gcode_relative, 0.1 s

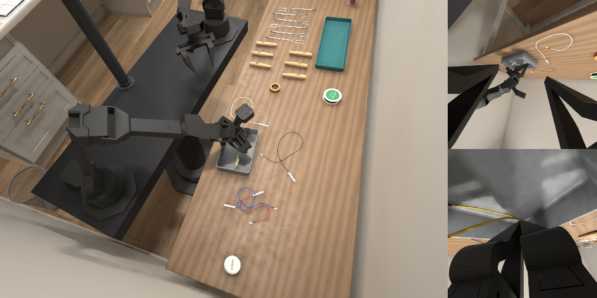R 460 -92 38, 28 53 -80, -88 47 0, 0. L 228 60 164, 57 -52 -64, 68 74 0, 66. Camera 653 -506 818, -28 38 -88, 90 42 -11

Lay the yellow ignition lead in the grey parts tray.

T1 G91 G1 X1.2 Y1.9 Z-3.6 A-0.2 B0.3 C0.3 S0.0
T2 G91 G1 X-0.1 Y0.3 Z0.3
